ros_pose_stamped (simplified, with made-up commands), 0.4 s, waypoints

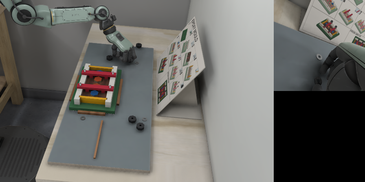R 666 147 17, 0 0 -100, 87 -50 0, 15, tips 23 32 129, 23 81 130, 8 52 90, -14 48 80. Base. Camera 681 -1146 892, 4 77 -64, 100 0 7
pose: {position: {x: 0.6659, y: 0.1466, z: 0.0171}, orientation: {x: -0.865, y: -0.501, z: 0.000, w: 0.002}}
gripper: {position: 0.0153}
thumb: {thumb_x: 0.0226, thumb_y: 0.0320, thumb_z: 0.1291}
index: {index_x: 0.0232, index_y: 0.0805, index_z: 0.1302}
middle: {middle_x: 0.0079, middle_y: 0.0523, middle_z: 0.0899}
ring: {ring_x: -0.0136, ring_y: 0.0484, ring_z: 0.0797}
base: {forward: 0.0000, left: 0.0000, turn_left: 0.000}

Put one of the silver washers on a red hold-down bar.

pose: {position: {x: 0.6660, y: 0.1466, z: 0.0140}, orientation: {x: -0.865, y: -0.501, z: -0.002, w: 0.002}}
gripper: {position: 0.0080}
thumb: {thumb_x: 0.0216, thumb_y: 0.0370, thumb_z: 0.1280}
index: {index_x: 0.0232, index_y: 0.0755, index_z: 0.1302}
middle: {middle_x: 0.0079, middle_y: 0.0524, middle_z: 0.0904}
ring: {ring_x: -0.0143, ring_y: 0.0484, ring_z: 0.0799}
base: {forward: 0.0002, left: 0.0000, turn_left: 0.000}
